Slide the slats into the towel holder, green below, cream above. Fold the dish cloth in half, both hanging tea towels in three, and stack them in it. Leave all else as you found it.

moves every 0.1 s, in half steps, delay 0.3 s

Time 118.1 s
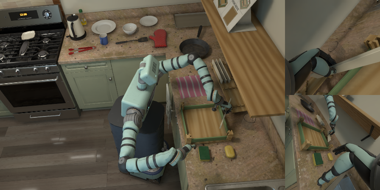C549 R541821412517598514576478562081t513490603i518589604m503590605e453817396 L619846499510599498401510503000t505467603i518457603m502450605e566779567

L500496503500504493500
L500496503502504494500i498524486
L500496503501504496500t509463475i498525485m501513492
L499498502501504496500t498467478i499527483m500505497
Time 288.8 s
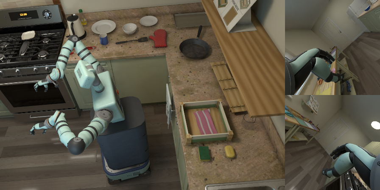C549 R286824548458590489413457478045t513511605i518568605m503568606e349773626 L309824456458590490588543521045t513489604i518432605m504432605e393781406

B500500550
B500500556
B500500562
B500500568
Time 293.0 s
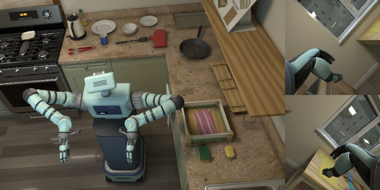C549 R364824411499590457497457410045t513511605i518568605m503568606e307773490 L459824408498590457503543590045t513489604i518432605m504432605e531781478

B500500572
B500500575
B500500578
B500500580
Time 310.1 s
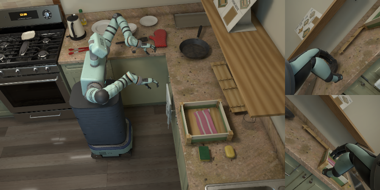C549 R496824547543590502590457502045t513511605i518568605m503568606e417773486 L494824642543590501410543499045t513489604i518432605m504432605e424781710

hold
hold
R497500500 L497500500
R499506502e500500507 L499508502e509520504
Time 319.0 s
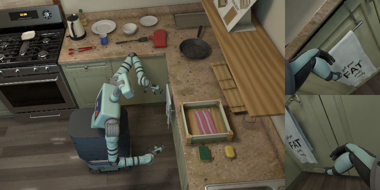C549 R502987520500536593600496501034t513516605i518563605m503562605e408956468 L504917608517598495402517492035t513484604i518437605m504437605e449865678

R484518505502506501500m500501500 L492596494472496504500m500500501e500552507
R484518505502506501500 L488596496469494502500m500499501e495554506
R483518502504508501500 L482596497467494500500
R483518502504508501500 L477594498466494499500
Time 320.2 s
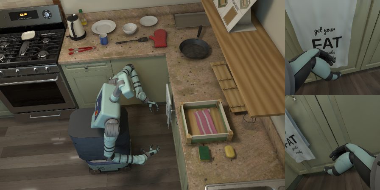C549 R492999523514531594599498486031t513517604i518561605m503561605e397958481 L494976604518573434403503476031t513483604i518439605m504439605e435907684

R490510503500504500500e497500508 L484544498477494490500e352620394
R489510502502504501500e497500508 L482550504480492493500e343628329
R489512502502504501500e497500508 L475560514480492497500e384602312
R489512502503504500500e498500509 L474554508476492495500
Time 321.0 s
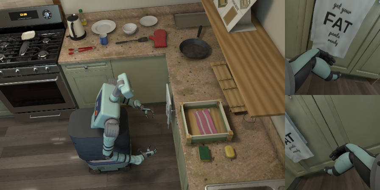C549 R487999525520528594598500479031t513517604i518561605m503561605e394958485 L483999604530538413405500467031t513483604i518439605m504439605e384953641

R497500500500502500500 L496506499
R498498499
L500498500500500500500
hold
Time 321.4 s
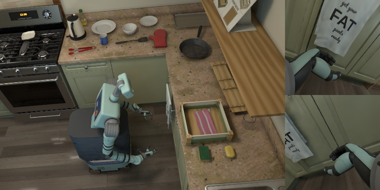C549 R486999525522527594597500477031t513517604i518561605m503561605e393958487 L480999604534527410406500465031t513483604i518439605m504439605e385956632

L500496500
B501502500
B507509500
B516519500
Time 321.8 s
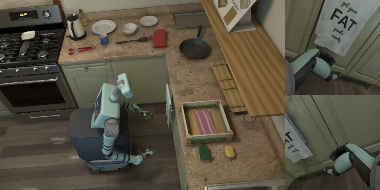C549 R486999525523527593597500476031t513517604i518561605m503561605e393958488 L480999604534527410406500465031t513483604i518439605m504439605e385956632

B524529499
B530537499
B535543499
B537545499
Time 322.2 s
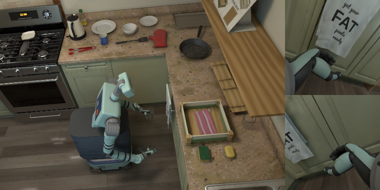C549 R488999529523527594597500476031t513517604i518561605m503561605e396958492 L483999608534527410407500465031t513483604i518439605m504439605e388956636

B535543500
B531539500
B525532499
B518522499
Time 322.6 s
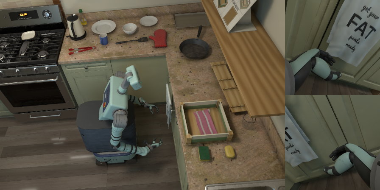C549 R502999548523527593597500476031t513517604i518561605m503561605e410958511 L498999627534527410406500465031t513483604i518439605m504439605e402956655

B509511500
hold
hold
hold
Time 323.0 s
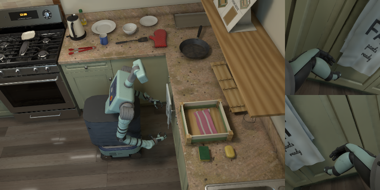C549 R513999563523528593597500476031t513517604i518561605m503561605e420958525 L508999642533527410406499465031t513483604i518439605m504439605e413956670

hold
R506498502 L506498499
R511498506500498500500e516504489 L512498497500502500500
R518500509e526504482 L519500494
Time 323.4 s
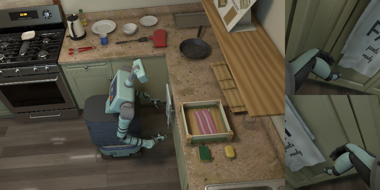C549 R513999563523527593597500476031t513517604i518561605m503561605e420958526 L509999642534527410406500465031t513483604i518439605m504439605e413956671

R524500511500498500500 L525502494500502500500
R529500514500496500500 L533500492500504500500
R532502517500496500500 L535502494
R531502516500496500500 L533502492500502500500
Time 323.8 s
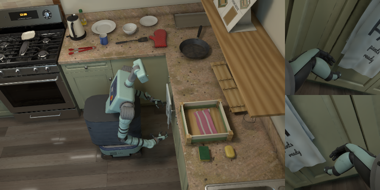C549 R516999565522527594597500477031t513517604i518561605m503561605e423958524 L511999642533527409406500466031t513483604i518439605m504439605e416957671

R526500512500496500500 L528500493500502500500
R518498509 L521498496501502498500
R514498505 L515498496501502498500
R508498503 L507498498
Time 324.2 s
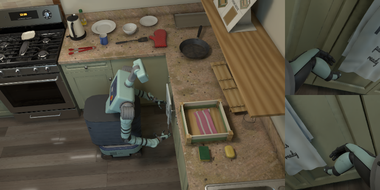C549 R523999568519527594598500480031t513517604i518561605m503561605e431960525 L519999640531526409405500468031t513483604i518439605m504439605e424958671

hold
hold
hold
hold
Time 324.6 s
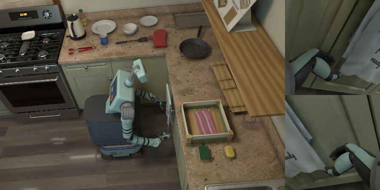C549 R526999569519527595598500481031t513517604i518561605m503561605e435960525 L522999639530526408405500469031t513483604i518439605m504439605e428959671

hold
R500498500 L502496501
hold
L500498500
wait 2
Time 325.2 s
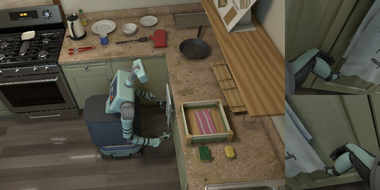C549 R526999570519527594598500481031t513517604i518561605m503561605e435960525 L523999639530527408405500469031t513483604i518439605m504439605e428959671

R499496502
R499496504 L499496494
R498498509 L500496490
R500498510 L501498488
R502496511500498500500 L501498488
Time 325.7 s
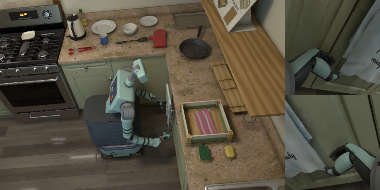C549 R526999570519527594598500481031t513517604i518561605m503561605e435960525 L523999639530527408405500469031t513483604i518439605m504439605e428959671

R499496512 L501496488
R499498512 L501496488
R499498512 L500496490
R500498510 L500498490
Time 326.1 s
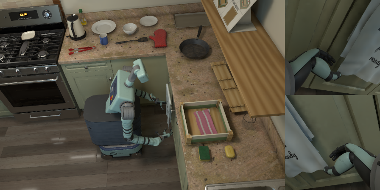C549 R526999572518527595598500481031t513517604i518561605m503561605e435961526 L523999637530527408405500469031t513483604i518439605m504439605e428959670

R500496510 L501498488
R500496510 L501498488
R499498512 L500496487
R499498512 L500496487
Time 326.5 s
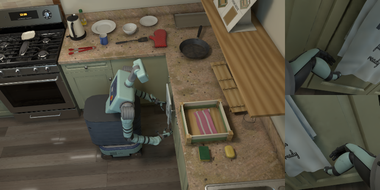C549 R526999574518527595598500481031t513517604i518561605m503561605e435961528 L523999635530527408405500469031t513483604i518439605m504439605e428960669

R499496512501500498500 L500498490
R499496512 L500498490
R500498510 L500496490
R500498510 L501496488502500501500
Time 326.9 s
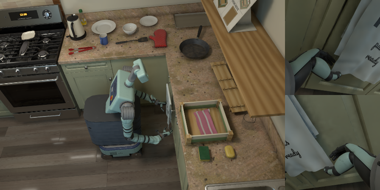C549 R526999577518527595598500481031t513517604i518561605m503561605e436961529 L524999632530527408405500469031t513483604i518439605m504439605e429960668

R500496510 L501498488
R500496507
hold
hold
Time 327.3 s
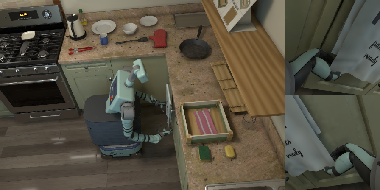C549 R527999580518526595598500481031t513517604i518561605m503561605e436961531 L524999629529527408405500469031t513483604i518439605m504439605e429960667

Rt500501500m500499500 Lt500499501m500502500
Rt500505500i500496500m500495500 Lt500495501i500504501m500505500
Lt500495500i500504500m500505500
Ri500496500m500495500 Lt500494500i500505500m500505500
Rt500503500i500496500m500495500 Lt500494500i500506500m500505500
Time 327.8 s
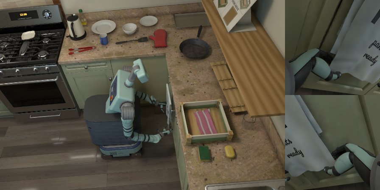C549 R527999580518526595598500481031t513518604i518561605m503561605e436961532 L524999629529527408405500469031t513482605i518439605m504440605e429960666

Rt500503500i500496500m500495500 Lm500505500
Rt500504500i500496500m500495500 Lt500495500i500505500m500506500
Ri500496500m500495500 Lt500495500i500506500m500506500
Rt499504500i500496500m500495500 Lt500494500i500506500m500506500
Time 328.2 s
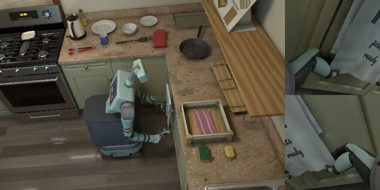C549 R527999580518526595598500481020t513523604i518556605m503554605e436961532 L524999629529527408405500469017t513475605i518445606m504446606e429960666

Rt499504500i500496500m500495500 Lt500494500i500506500m500506500
Rt500504500i500495500m500495500 Lt499494500i500506500m500506500
Rt500504500i500495500m500495500 Lt499494499i500506499m500506499
Rt500504500i500495500m500496500 Lt500494499i500507498m500506499
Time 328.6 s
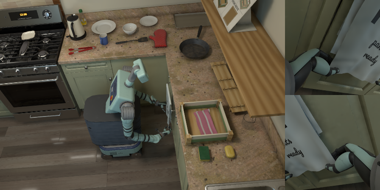C549 R527999580518526595598500481010t513527604i518551605m503548605e436961532 L524999629529527408405500469004t513469605i518452606m504453606e429960666

Rt500504500i500495500 Lt500493499i500504499m500502499
Rt500504500i500495500m500495500 Lt501486495i499509497m500504497
Rt500505500i500494499 Lt502477490i498516493m501508495
Rt500506500i500494498 Lt503472487i497519491m501510495
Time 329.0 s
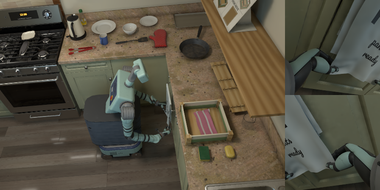C549 R527999580518526595598500481000t513532604i518545605m503542606e436961532 L524999629529527408405500469000t513467606i518456606m503458606e429960666

Ri499497499
Rt501515495i498491497m501494497
Rt503525489i497485493m501491494
Rt504529486i498481491m501489494
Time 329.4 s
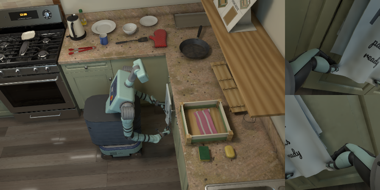C549 R527999580518526595598500481000t513531606i519542605m503541607e436961532 L524999629529527408405500469000t513465605i518456606m504459605e429960666

Rt503529486m500489493
Ri497483491
hold
hold
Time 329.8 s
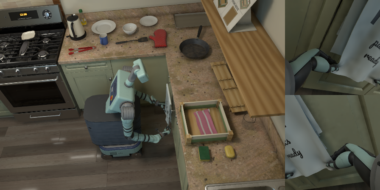C549 R527999580518526595598500481000t513533606i518541605m505540607e436961532 L524999629529527408405500469000t514465605i519456606m505460605e429960666

hold
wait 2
R493494500 L494494498
R487490500 L487490498
R480486500 L478486499
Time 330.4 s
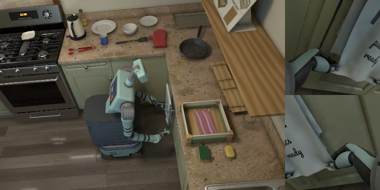C549 R527999580518526595598500481000t513533605i518541605m504540606e436961532 L524999629529527408405500469000t514465605i519456606m505460605e429960666

R472484497 L474484498
R470478497498500499500e468494479 L467478498
R467470498497500500500e466492465 L464470498e458492506
R470462497496500502500e469488452 L470462497503502500500e460488513
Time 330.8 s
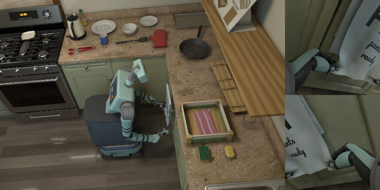C549 R523999580518527595598500481000t513533605i518541605m504540606e433961531 L521999629529528408405500469000t514465605i519456606m505460605e426960667

R474458498494500501500e477486448 L474458498506502502500
R476458499494498501500 L476456499506500502500
R477458500494498501500 L477456498506500502500
R483460500494500501500 L482460497504500501500
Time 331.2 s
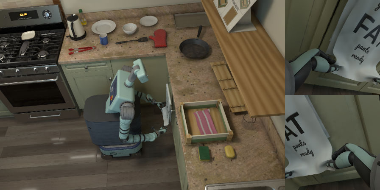C549 R517999580518529594598500481000t513534605i518541605m504540606e425959523 L515999628529529409405500470000t514465605i519456606m505460605e417957669

R486466499496500499500 L485466496503500500500
R490474500497500500500 L488474499503500500500
R493480500 L490480500
hold
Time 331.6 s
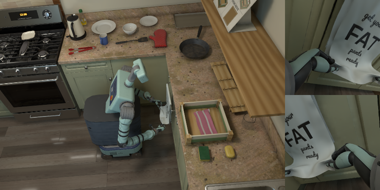C549 R513995580518535592598500481000t513534605i518541605m504540606e424954509 L510995628529534410405500469000t514465605i519456606m505460605e411953679

R497494500 L498494499500502500500
hold
hold
hold
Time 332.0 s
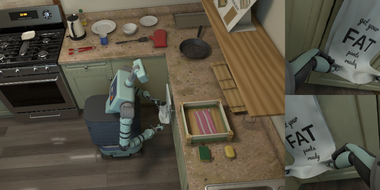C549 R511992579518536592598500481000t513534605i518541605m504540606e429951499 L508992628529535411405500469000t514465605i519456606m505460605e410950684

hold
R500492500498500499500 L500494500
R500486500e510488493 L500486500e510488513
R500480500e497482508 L500478500501500498500e510478513
R499470502501500498500e490478517 L500472500e508472503
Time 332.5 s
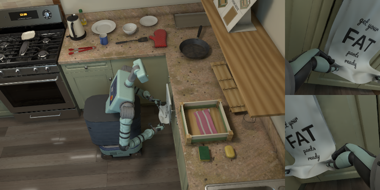C549 R511992579518536592598500481000t513534605i518541605m504540606e428951499 L508991628528536411405500470000t514465605i519456606m505460605e410950685

R500466500e485474524 L500468500e506468499
R501462498e478470533 L500462500e506460499
R500458500e474464538 L500456500e506454499
R499450502498500499500e481458528 L500452500e506450502
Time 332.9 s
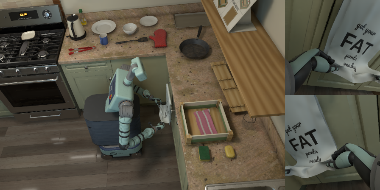C549 R511987579518536592598499481000t513534605i518541605m504540606e428947499 L508987628528536411405501470000t514465605i519456606m505460605e411946687

R498448499e494452511 L500448500e507448508
R500450497e496454509 L498448499501500498500e505448506
R498454499e492456517 L499452502e504452501
R498458499e489458524 L499458502e502454494
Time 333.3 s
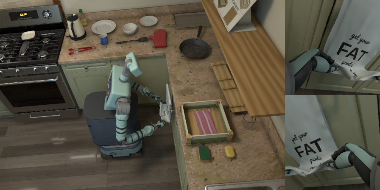C549 R511976580518536592598498481000t513534605i518541605m504540606e423939506 L509976628529535411405501470000t514465605i519456606m505460605e412936687

R498458499e488458529 L498460499e502456491
R499458502e492458524 L498458499e503454492
R499458502e496456519 L498456499e504454495
R498456499e495456516 L500456500e502454497
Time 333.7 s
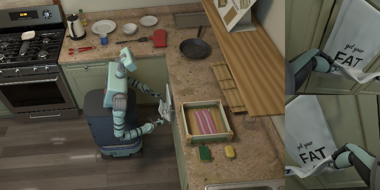C549 R512966579518536592598499481000t513534605i518541605m504540606e421929509 L509966628529536411405502470000t514465605i519456606m505460605e412925687

R498456499e496456512 L499456502e504454498
R498460499e498456513 L497458500e502454497
R498458499e498456513 L498458499e502454497
R498458499e498456513 L498458499e504456495
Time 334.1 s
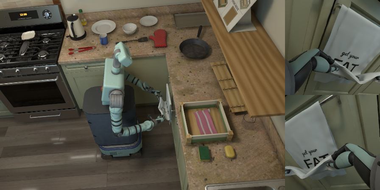C549 R512957579518536592598498481000t513534605i518541605m504540606e419919514 L509957628529535411405502470000t514465605i519456606m505460605e412915685

R498460499e499458514 L498460499e502456494
R500460500e499458514 L497462500e504456495
R500458500e501456508 L500456500e503454500
R497458500e500456507 L498456499e502456497
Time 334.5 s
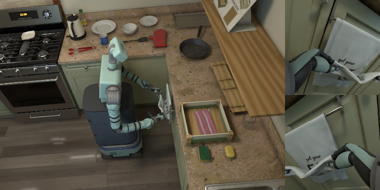C549 R512948579518536592598498481000t513534605i518541605m504540606e418910517 L509948628529536411405502470000t514465605i519456606m505460605e413905684

R497460500e499458512 L497460500e502456497
R498460499e499458512 L497460500e502456497
R498456499e501456506 L500456500500500503500e503456500
R498456499e501458506 L498458499e504456498
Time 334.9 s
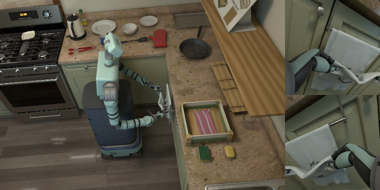C549 R511939580518536592598499481000t513534605i518541605m504540606e417900519 L509939628529536411405502470000t514465605i519456606m505460605e413895684

R498460499e500458510 L498460499e502458497
R498458499e500458507 L498458499e503456500
R497458500e500458507 L497458500e503456500
R497458500e500458507 L499458502e501456498
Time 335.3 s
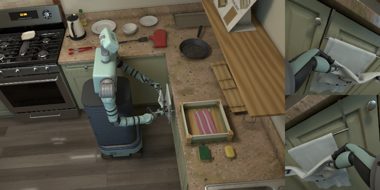C549 R511931579518536591598499481000t513534605i518541605m504540606e417890521 L508931628528536411405500470000t514465605i519456606m505460605e413885683

R498460499499500502500e501458508 L498458499e502458497
R498460499e501458508 L498458499e502456497
R497458500e501458508 L498458499e504456498
R498458499e500458507 L498458499e504456498
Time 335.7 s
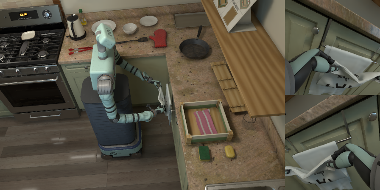C549 R511922579518536591598499481000t513534605i518541605m504540606e416881523 L508922628528536411405501470000t514465605i519456606m505460605e413875683

R498458499e501458506 L497458500e503456500
R498458499e501458506 L497460500e501456498
R497458500e501458506 L498458499e502456497
R497458500e501458506 L498456499e503456500
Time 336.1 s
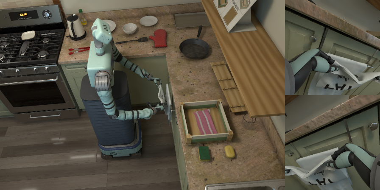C549 R511913579518537591598499481000t513534605i518541605m504540606e416872525 L508913628528536411405501470000t514465605i519456606m505460605e414866682

R498458499e500458507 L497456500e502456501
R498458499502500501500e500458507 L497458500e503456500
R498458499e500458507 L498460499e503456500
R497460500e500458507 L498460499e503456500
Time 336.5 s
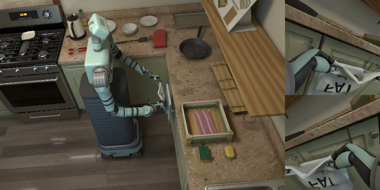C549 R511904579518537591598499481000t513534605i518541605m504540606e416862526 L508904628528536411405501470000t514465605i519456606m505460605e414856682

R497464500e502458511 L497464500e504458498
R498470499e504458515 L497470500e506460492
R498478499e503470510 L498476499499500502500e506470495
R498484499e501484506 L500482497e504482501
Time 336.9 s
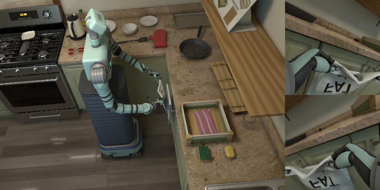C549 R511896580517536592598500481000t513534605i518541605m504540606e416853527 L508896628528536411405501470000t514465605i519456606m505460605e415846682

R500490500e499496502 Le502492504
Re498500499
hold
hold
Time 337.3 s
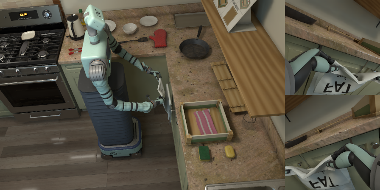C549 R511892579517536592598500481000t513534605i518541605m504540606e416846530 L508892628528536411405500470000t514465605i519456606m505460605e416839681

L497494500
hold
hold
hold
